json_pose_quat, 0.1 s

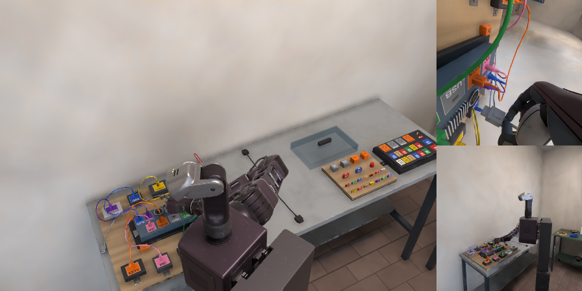R 490 -202 136, 83 -38 -40, 45 89 8, 0, tips 14 30 91, 16 44 92, 6 38 52, -9 36 47, -18 35 43. Base. Camera -372 423 1311, 52 -55 -65, -76 -65 -6
{"arm": {"position": [0.490, -0.202, 0.136], "rotation": [0.539, 0.217, 0.808, -0.093], "gripper": 0.000, "thumb": [0.014, 0.030, 0.091], "index": [0.016, 0.044, 0.092], "middle": [0.006, 0.038, 0.052], "ring": [-0.009, 0.036, 0.047], "little": [-0.018, 0.035, 0.043]}, "base": [0.000, 0.000, 0.000]}

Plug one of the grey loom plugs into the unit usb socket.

{"arm": {"position": [0.492, -0.202, 0.134], "rotation": [0.539, 0.219, 0.808, -0.094], "thumb": [0.016, 0.037, 0.088], "index": [0.017, 0.037, 0.088], "ring": [-0.008, 0.035, 0.047]}}
